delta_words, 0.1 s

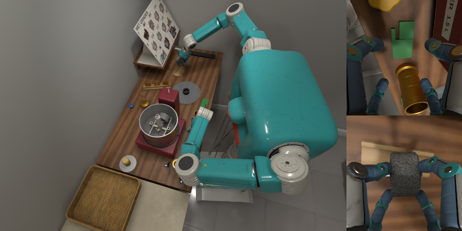R 13 941 1050, -24 92 31, 83 2 56, 48, tips 0 -29 122, 33 0 123, 0 32 122, -31 0 123. L 79 967 494, -12 98 17, -94 -6 -34, 73, tips 0 43 123, 43 0 123, 0 -43 123, -43 0 123. Base. Camera 1885, -5 85 52, 100 5 0

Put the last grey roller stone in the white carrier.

R left 6 up 13 near 32 tipaway 3 ccw 6 tipright 2 close 14t500532481i453500468m500454467r545500468 L down 6 away 4 tipnear 1 cw 1 open 1t500500500i501500500m500499500r499500500 B500500500
